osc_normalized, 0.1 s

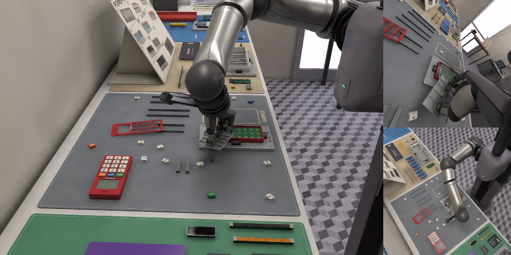R 402 79 43, 2 3 -100, -43 -90 -4, 6, tips 15 25 90, 16 50 91, 6 38 53, -8 36 48. Base. Camera 417 764 473, 5 -86 -50, -100 -6 -1

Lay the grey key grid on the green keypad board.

[-0.038, -0.042, -0.002, 0.000, -0.001, -0.197, 1.00, 0.000, 0.000, 0.000, 0.000, 0.000, 0.000, 0.000, 0.000, 0.000, 0.000, 0.000, 0.000, 0.000, 0.000, 0.000]
